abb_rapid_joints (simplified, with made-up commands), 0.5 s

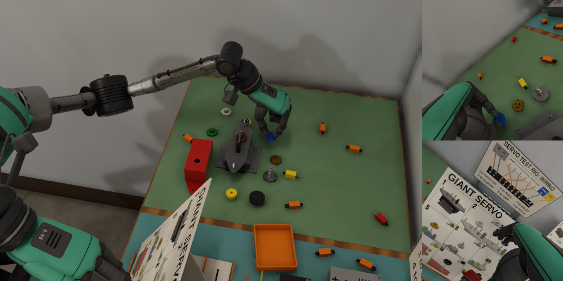R joints 121 38 -54 113 -102 115 -114, 486 -104 1053, 0 0 -100, 100 0 0, 96, tips 15 -12 123, 21 106 124, 4 106 125, -13 107 122, -28 104 102. L joints 74 49 -20 75 52 -81 2, 690 438 853, 4 -1 -100, -100 -2 -4, 3, tips 15 -33 124, 16 -56 126, 7 -45 64, -10 -42 57, -22 -41 52. Torso joints 96. Base. Camera 727 -358 1645, -16 67 -72, 98 22 -1
T_ROB_R: MoveAbsJ [120.7,38.0,-53.9,113.5,-102.5,115.0,-113.8], v10, fine, tool0;
T_ROB_R: g_MoveTo 96.0;
T_ROB_R: Set_thumb [14.9,-12.0,123.1];
T_ROB_R: Set_index [21.1,105.6,124.2];
T_ROB_R: Set_middle [3.9,106.3,125.3];
T_ROB_R: Set_ring [-12.5,106.7,121.6];
T_ROB_R: Set_little [-28.2,104.3,102.2];
T_ROB_L: MoveAbsJ [74.2,49.2,-19.9,75.1,51.6,-80.5,2.2], v10, fine, tool0;
T_ROB_L: g_MoveTo 2.6;
T_ROB_L: Set_thumb [14.5,-33.1,124.1];
T_ROB_L: Set_index [16.1,-56.1,125.8];
T_ROB_L: Set_middle [6.8,-45.2,63.7];
T_ROB_L: Set_ring [-9.7,-42.3,57.1];
T_ROB_L: Set_little [-21.8,-41.1,51.9];
Set_torso [96.2];
Set_base [0.0,0.0,0.0];

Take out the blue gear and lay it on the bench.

T_ROB_R: MoveAbsJ [120.7,37.9,-53.9,113.4,-102.5,115.0,-113.8], v10, fine, tool0;
T_ROB_L: MoveAbsJ [71.5,48.2,-20.0,72.1,50.7,-75.4,0.3], v80, fine, tool0;
T_ROB_L: g_MoveTo 0.4;
T_ROB_L: Set_thumb [15.3,-38.9,122.3];
T_ROB_L: Set_index [17.1,-50.0,123.6];
T_ROB_L: Set_middle [6.8,-44.3,63.5];
T_ROB_L: Set_ring [-9.8,-43.2,56.0];
T_ROB_L: Set_little [-21.7,-42.1,51.1];
